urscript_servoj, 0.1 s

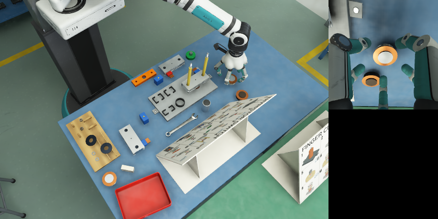R joints -31 73 43 1 59 -9, 700 392 55, 6 5 -100, 76 64 8, 79, tips 0 -47 146, 45 -14 146, 27 38 146, -28 38 146, -45 -14 146. Torso joints 723. Base. Camera 1035 -326 1025, -36 33 -87, 67 74 0
servoj([-0.5443, 1.2815, 0.7520, 0.0162, 1.0296, -0.1649])
rq_move(128)
set_thumb([0.000, -0.047, 0.146])
set_index([0.045, -0.014, 0.146])
set_middle([0.027, 0.038, 0.146])
set_ring([-0.028, 0.038, 0.146])
set_little([-0.045, -0.014, 0.146])
set_torso([0.723])
set_base([0.000, 0.000, 0.0000])

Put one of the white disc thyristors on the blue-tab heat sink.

servoj([-0.5444, 1.2826, 0.7493, 0.0160, 1.0297, -0.1653])
set_thumb([0.000, -0.048, 0.147])
set_ring([-0.027, 0.038, 0.147])
set_little([-0.044, -0.014, 0.147])
